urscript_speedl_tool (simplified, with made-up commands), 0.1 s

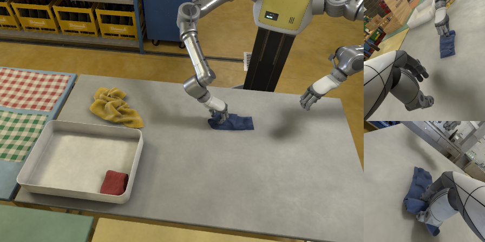R 188 1045 844, 11 99 -5, 94 -12 -32, 14, tips 15 32 135, 25 61 136, 7 62 135, -11 57 132. L 569 890 812, 0 100 1, 90 0 44, 44, tips 14 -21 134, 25 -81 135, 7 -81 135, -11 -82 131. Base. Camera 1065, 1 79 62, 100 -1 0

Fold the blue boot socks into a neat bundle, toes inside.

right: speedl(in_tool([-0.003, 0.014, 0.001, 0.00, 0.00, 0.00]), a=5)
right: rq_move(254)
right: set_thumb([0.000, -0.037, -0.007])
right: set_index([0.001, -0.025, -0.008])
right: set_middle([0.000, -0.015, 0.000])
right: set_ring([0.000, -0.018, 0.001])
left: speedl(in_tool([0.000, 0.000, 0.000, 0.00, 0.00, 0.00]), a=5)
left: rq_move(146)
left: set_thumb([0.000, 0.000, 0.000])
left: set_index([0.000, 0.000, 0.000])
left: set_middle([0.000, 0.000, 0.000])
left: set_ring([0.000, 0.000, 0.000])
set_base([0.000, 0.000, 0.00])
